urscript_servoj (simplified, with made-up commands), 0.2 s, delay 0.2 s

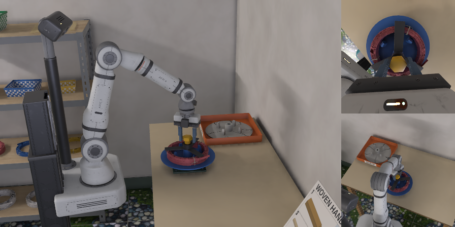R joints 0 9 119 0 52 121, 474 0 133, 0 0 -100, 86 -51 0, 51. Torso joints 395. Base. Camera 45 -1660 1002, 19 90 -40, 97 -23 -4
servoj([0.0009, 0.1546, 2.0786, 0.0041, 0.9070, 2.1059])
rq_move(136)
set_torso([0.395])
set_base([0.000, 0.000, 0.0000])

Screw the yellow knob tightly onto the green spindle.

servoj([0.0005, 0.1506, 2.0818, 0.0031, 0.9016, 1.1741])
